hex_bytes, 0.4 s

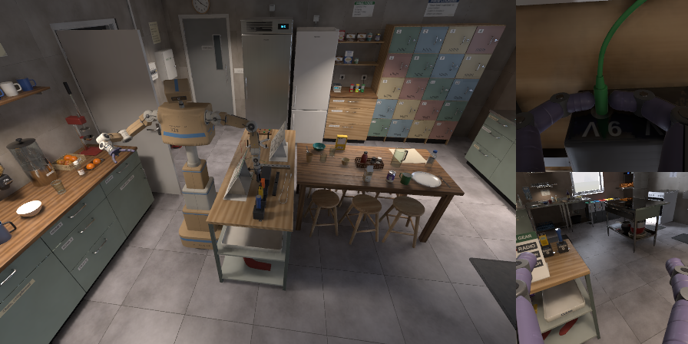R -984 884 1473, 84 7 -54, -54 13 -83, 126, tips 0 -74 146, 0 74 147. L -13 1293 1694, 9 100 -2, 15 1 99, 11, tips 0 14 129, 0 -14 130. Base. Camera 1324, -1 58 82, 100 2 0

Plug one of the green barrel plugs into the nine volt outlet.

80080080080080080000080080080080080080084680C75580782481CE84800800800800800800800800800
